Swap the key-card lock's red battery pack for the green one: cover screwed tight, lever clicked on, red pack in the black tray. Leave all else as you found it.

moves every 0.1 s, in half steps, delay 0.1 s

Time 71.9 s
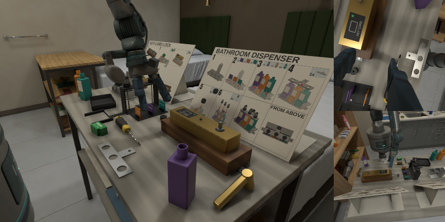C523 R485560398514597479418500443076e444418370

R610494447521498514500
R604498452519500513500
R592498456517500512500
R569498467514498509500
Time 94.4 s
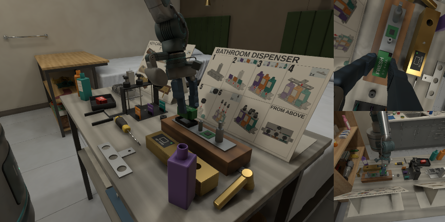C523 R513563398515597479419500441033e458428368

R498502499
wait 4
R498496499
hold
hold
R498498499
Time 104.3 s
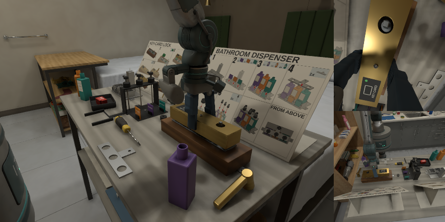C523 R519569384500600500418500442060e469428353

hold
hold
R500498500
R499500502
R497502501
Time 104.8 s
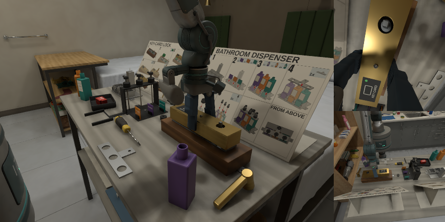C523 R519569384500600500418500442060e469429353

R497500501
hold
R497496501
R496496501
R492496499
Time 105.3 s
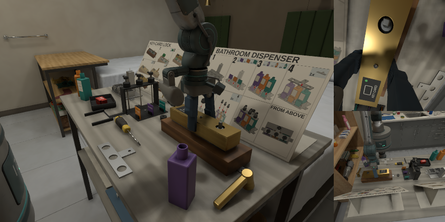C523 R519570384500600500418500442060e470429354

R494496494
R498496493
R505496493
R507496498
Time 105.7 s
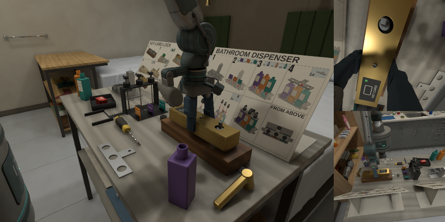C523 R519570384500600500418500442060e470429353

R506496502
R502496507501500498500
R497496508
R492496506
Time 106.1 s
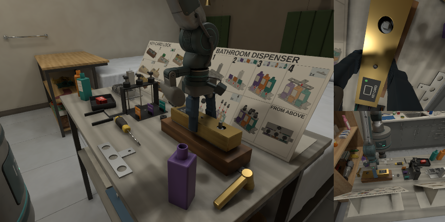C523 R520570384500600500418500442060e470430353

R491498501
R491498497
R496498494
R499498491
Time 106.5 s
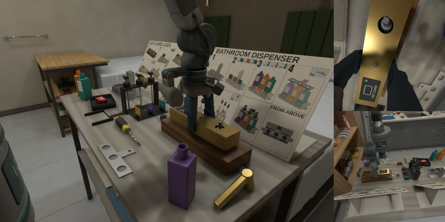C523 R519570385500600500418501442060e470429354

R502498494
R503498497
R502496501
R503496503
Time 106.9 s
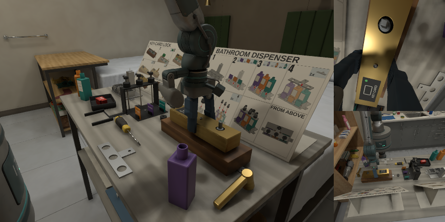C523 R519571384500600501418501442060e470430353

R501496504
R499496504
hold
hold
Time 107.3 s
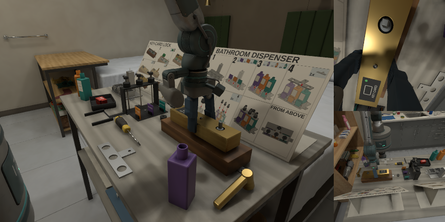C523 R519571384500600501418501442060e470430354

hold
R497496497
hold
R498496499
hold
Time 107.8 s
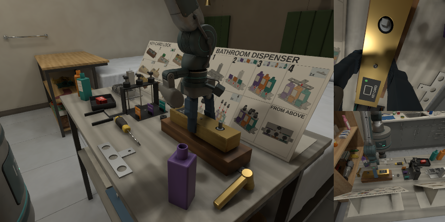C523 R519571384500600500418501442060e470430354

hold
hold
R498498499
R498500499
R498504499
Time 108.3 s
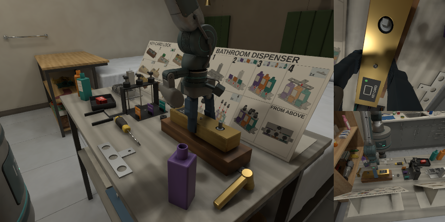C523 R519571384500600500418501442060e470430354

R498504499
R498504499
hold
hold
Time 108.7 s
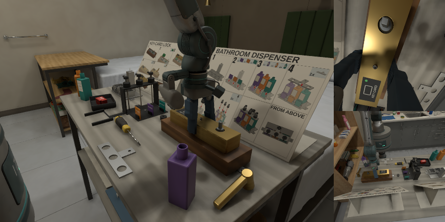C523 R519572384500600501418501442060e471431354

R498496499
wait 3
R498498499500500500511
hold
hold
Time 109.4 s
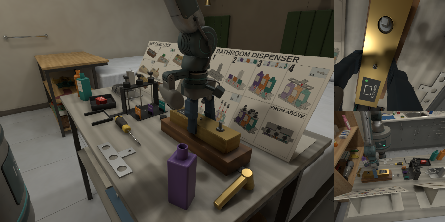C523 R519572384500600500418500442060e470431354

hold
hold
R496490499
R493480495
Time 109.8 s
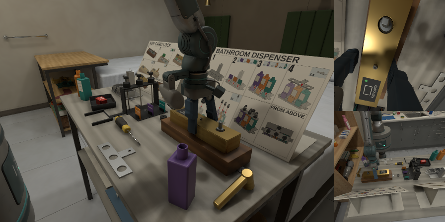C523 R519572384500600500418500442071e471431354

R493458495
R494436498500500500493
R473432512495500496500
R437444529488500492485
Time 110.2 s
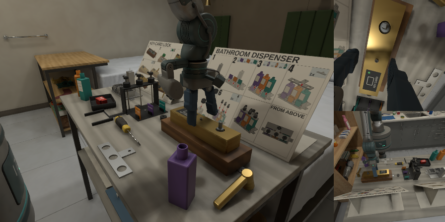C523 R519563384501600501418501442071e468425352

R404466545483502488500
R389482550479502486479
R385498549477502486500
R385504551477502486500
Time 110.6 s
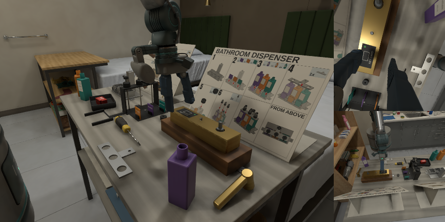C523 R500557392509599489418501443053e455417359

R387514550479504486500
R389526550479504486500
R390536546479502486500
R392538547479502486500
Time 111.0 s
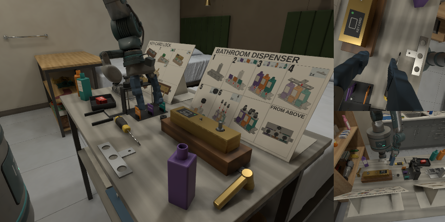C523 R478561403518595474417500445050e440419374

R397536545481502487500
R403534542482504490500
R423526532488502492500
R446518521491502495500
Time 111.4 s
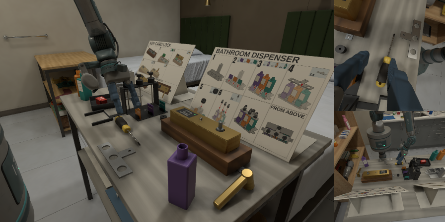C523 R457569412526588461416500446050e426429389

R471508509
R489502502
R498498499500500500500
R501498498
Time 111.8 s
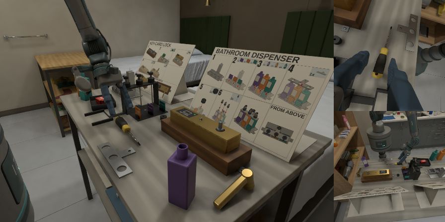C523 R452571415527587458416500446050e421433394

hold
hold
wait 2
R501496496
R502496494
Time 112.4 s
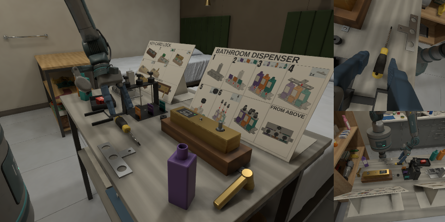C523 R452571415527586458416500446050e421434394

hold
R501498496
hold
hold
R497514501
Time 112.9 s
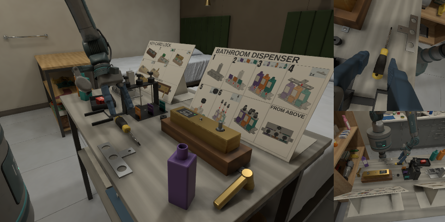C523 R453571414527586458416500446050e421433394

R497530503500500500496
R497546503
R501550503502500501492
R504544501
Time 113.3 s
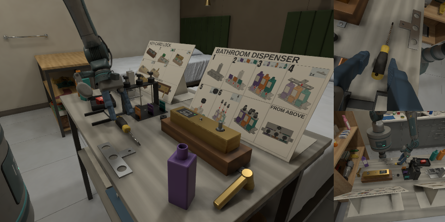C523 R452578415527586457416500446043e421438397

R506530502
R504512501
hold
hold
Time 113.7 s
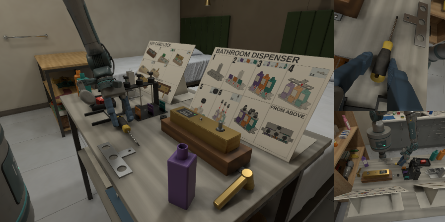C523 R453583416527587458416500446042e423444399

R499498497500498500487
hold
hold
hold
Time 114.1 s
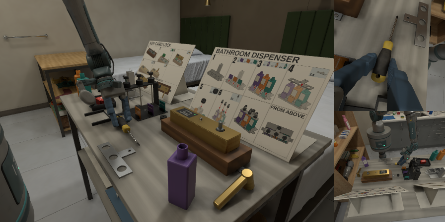C523 R453583416527587458416500446032e423444399

hold
R501496496500500500495
hold
hold
hold
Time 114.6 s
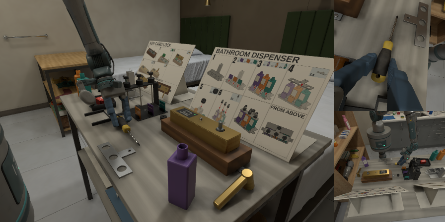C523 R453583416527587458416500446032e423444399

R499488497
R498474499
R501442503502500501500
R507416509505500504500
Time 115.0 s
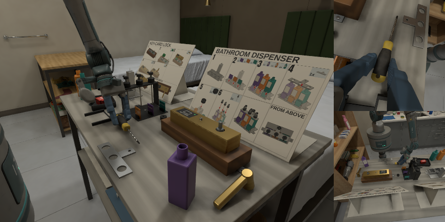C523 R453580416527587458416500446032e422442398

R524398529517500512500
R540398550529498521500
R556404570538498526500
R561418581543498530500
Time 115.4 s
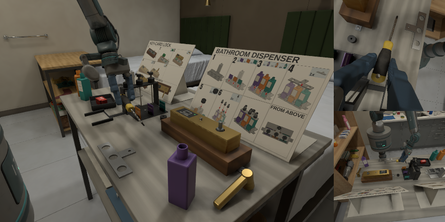C523 R458561424519594471417500445032e425427389

R563448588546496531500
R561478579544496530500
R556508545534498523500
R548522508523498512500
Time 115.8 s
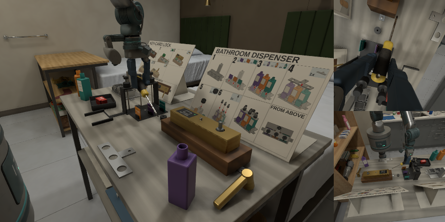C523 R471553440499600500418499443032e435422380

R538508475
R531480460502500501500
R529458455496502499500
R529456453495500496500
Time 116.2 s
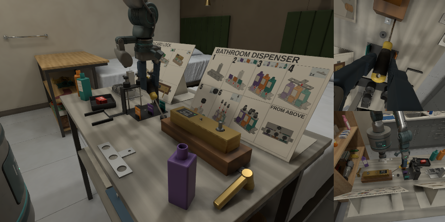C523 R479552436495600507418500442032e442422376

R531458454495500496500
R532460452495500496500
R535464449494500498500
R536470447492500497500
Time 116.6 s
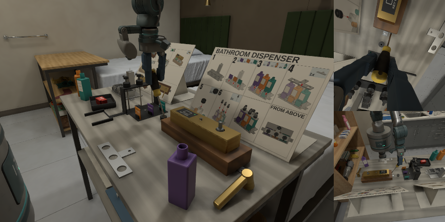C523 R485545427497600505418501442032e443416369

R535478449493500495500
R531482454
R527486459495500496500
R523490464
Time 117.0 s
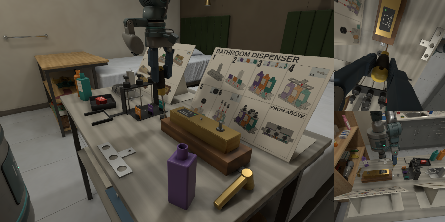C523 R492541418499600502418500442031e445413364

R520492467495500496500
R518492472
R510492482
hold
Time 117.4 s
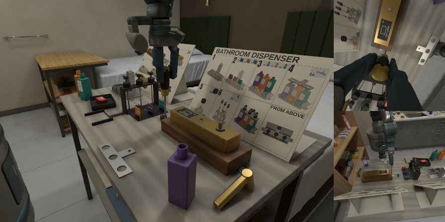C523 R496540412500600500418500442031e446411361

hold
R499498497
R499498497500500500507
hold
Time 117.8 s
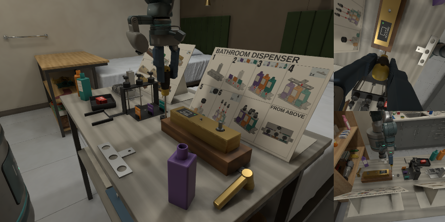C523 R496540411500600500418500442031e446411360

hold
R494490504500500500490
R490478509
R495450507
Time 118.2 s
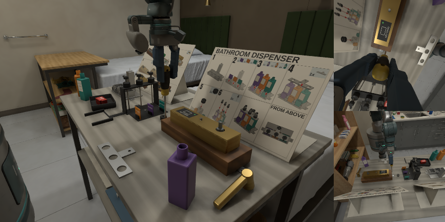C523 R495539412500600500418500442031e446411360

R506424494500498500500
R531406471500492500500
R556410450500484500500
R584442430500478500500
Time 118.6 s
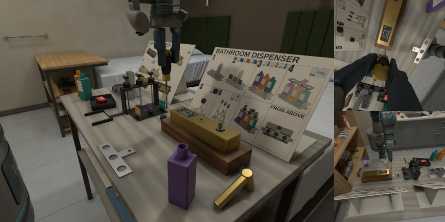C523 R499524410500600500421500439030e443406356

R596478419500476500500
R599502416500476500500
R591502422500476500500
R571498438501482498500
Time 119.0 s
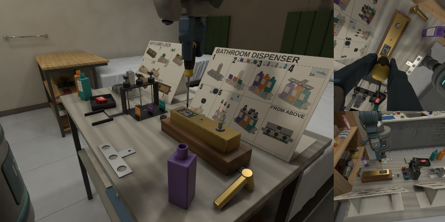C523 R518520394500600500432500427030e449406348

R546498459499488497500
R522498480499494497500
hold
hold
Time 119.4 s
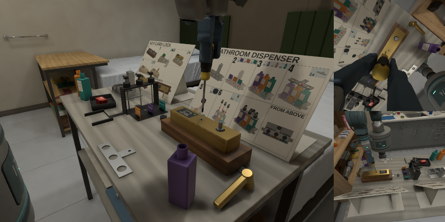C523 R526520387500600500438500422030e455408344

hold
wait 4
R495498502
hold
hold
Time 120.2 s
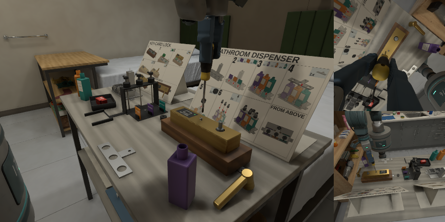C523 R526520387500600500438500422030e455408344

hold
R494500492
R492502487
R491504482
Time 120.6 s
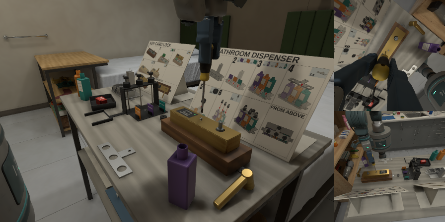C523 R526521386500600500438500422030e455408344

R491502484
hold
hold
hold
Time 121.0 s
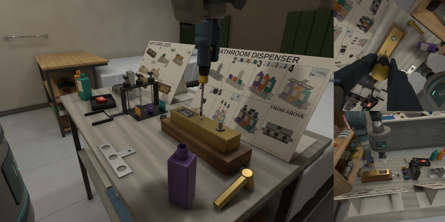C523 R525522384500600500438500422030e454407343

hold
R498500499
R498504499
R498508499
R496508499
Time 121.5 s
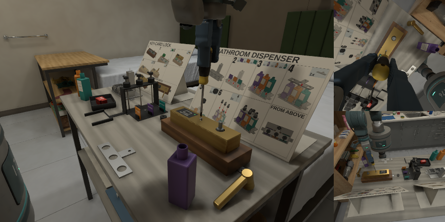C523 R525522384500600500438500422030e455407343

R496510499
R498496499
R498496499
hold
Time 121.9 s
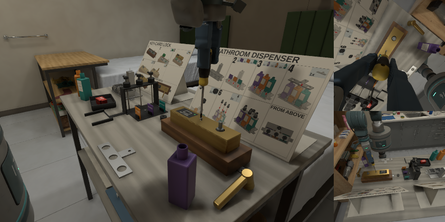C523 R525523384500600500438500422030e455408343

hold
hold
hold
R496502499
R496506501500502500500
